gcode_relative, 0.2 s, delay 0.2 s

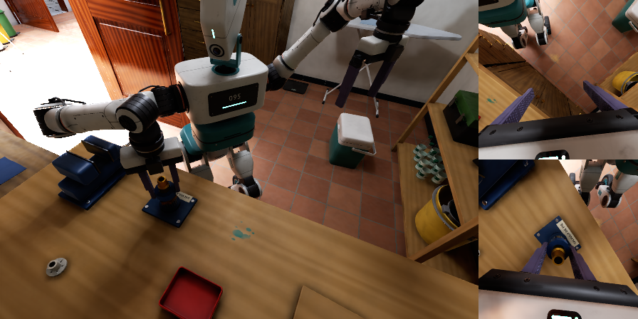R 375 -334 85, 0 0 -100, 12 99 0, 55. L 435 262 266, 0 0 -100, 0 100 0, 128. Base. Camera 784 -338 606, -59 35 -73, 47 88 4

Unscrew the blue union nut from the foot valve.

T1 G91 G1 X0.0 Y0.0 Z0.0 A0.0 B0.0 C0.0 S65.7
